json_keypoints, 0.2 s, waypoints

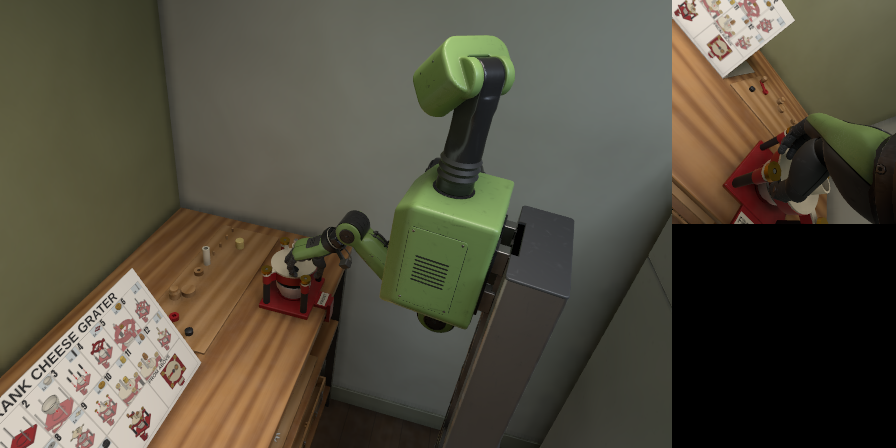R 389 -178 1021, 10 -24 -97, 96 28 3, 41, tips 14 19 124, 24 75 125, 6 75 126, -10 40 66. Base. Camera -28 720 1849, 30 -77 -56, -91 -41 9
{"arm": {"points": [376.8, -149.2, 1136.7, 359.6, -186.6, 1019.8, 418.4, -169.3, 1021.8], "thumb": [14.4, 18.8, 124.4], "index": [23.8, 74.6, 125.1], "middle": [6.0, 75.5, 125.7], "ring": [-9.9, 40.1, 65.9]}, "base": [0.0, 0.0, 0.000]}

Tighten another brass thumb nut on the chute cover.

{"arm": {"points": [377.6, -150.0, 1126.1, 363.1, -186.6, 1009.3, 416.4, -171.0, 1011.1], "thumb": [15.4, 24.7, 123.9], "index": [23.3, 72.5, 125.0], "middle": [6.0, 72.0, 124.7], "ring": [-9.9, 40.2, 65.5]}}
